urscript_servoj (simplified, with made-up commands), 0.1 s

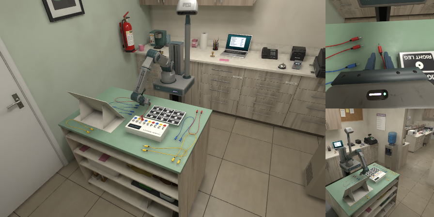R joints -9 51 -12 92 4 83 -10, 463 -10 47, -71 -5 -71, -8 100 0, 25. Torso joints 570. Base. Camera 1626 830 996, -70 -41 -58, -47 88 -6
servoj([-0.1496, 0.8823, -0.2110, 1.6065, 0.0726, 1.4526, -0.1689])
rq_move(198)
set_torso([0.570])
set_base([0.000, 0.000, 0.0000])

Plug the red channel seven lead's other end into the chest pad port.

servoj([-0.1516, 0.8801, -0.2110, 1.6129, 0.0732, 1.4460, -0.1669])
set_base([0.000, 0.000, -0.0004])
